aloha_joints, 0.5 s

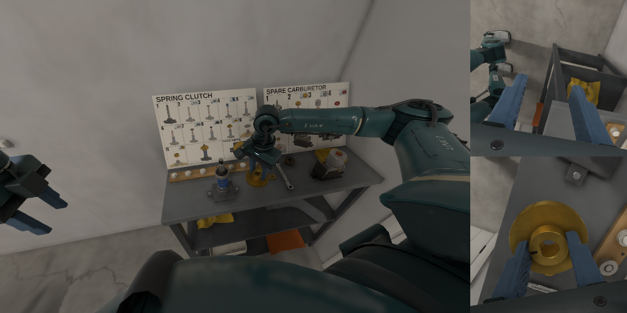R joints 85 59 -92 115 -96 85 -58, 410 -245 92, 0 0 -100, 91 42 1, 38. L joints 128 58 -125 117 -73 81 -49, 395 260 196, -1 0 -100, 98 -19 -1, 46. Torso joints 421. Base. Camera 106 -32 504, 68 -28 -68, -39 -92 0
[2.237, 1.004, -2.177, 2.043, -1.272, 1.408, -0.853, 0.41, 1.478, 1.025, -1.612, 2.005, -1.667, 1.476, -1.020, 0.35, 0.421, 0.000, 0.000, 0.000]

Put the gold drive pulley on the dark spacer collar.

[2.244, 1.002, -2.186, 2.045, -1.271, 1.402, -0.854, 0.41, 1.661, 0.931, -1.531, 1.977, -1.482, 1.648, -0.628, 0.22, 0.421, 0.000, 0.000, 0.000]
